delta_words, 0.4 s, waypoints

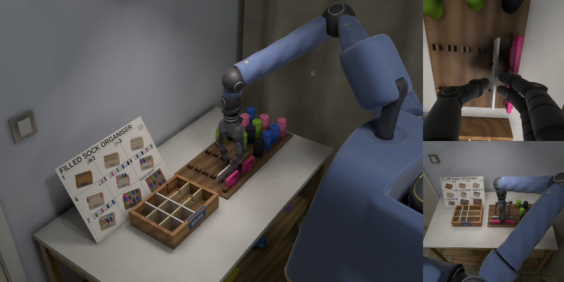R 77 1086 1486, 1 100 -1, 82 -1 -58, 15, tips 0 -20 176, 15 18 178, -15 18 178. Base. Camera 1960, 0 56 83, 100 0 0

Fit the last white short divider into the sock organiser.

R right 4 down 27 near 1 tipaway 0 close 8t500504500i500496500m500494500
